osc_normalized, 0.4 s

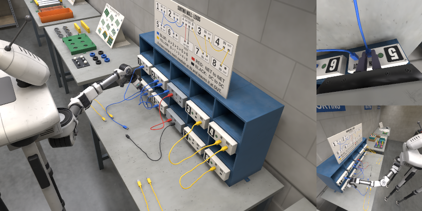R 852 425 85, 49 -1 -87, 1 100 -1, 14. Base. Camera 176 -976 1173, 39 68 -62, 87 -50 0

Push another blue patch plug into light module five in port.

[0.035, 0.000, 0.000, 0.003, -0.007, -0.001, 1.00, 0.000, 0.000, 0.000]
